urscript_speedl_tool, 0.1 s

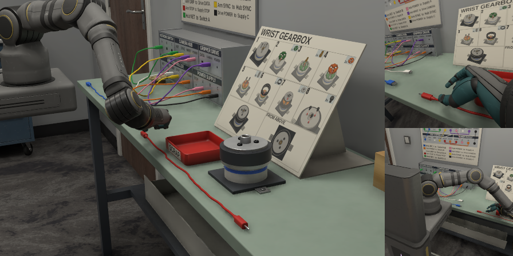R -115 384 1253, -27 64 72, 92 -5 39, 11, tips 13 22 104, 13 56 105, 6 37 62. Base. Camera 1224, -1 30 96, 100 4 0

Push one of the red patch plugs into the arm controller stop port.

speedl(in_tool([0.056, -0.018, 0.122, 0.00, 0.00, 0.00]), a=5)
rq_move(218)
set_thumb([0.000, 0.000, 0.000])
set_index([0.000, 0.000, 0.000])
set_middle([0.000, 0.000, 0.000])
set_base([0.000, 0.000, 0.00])
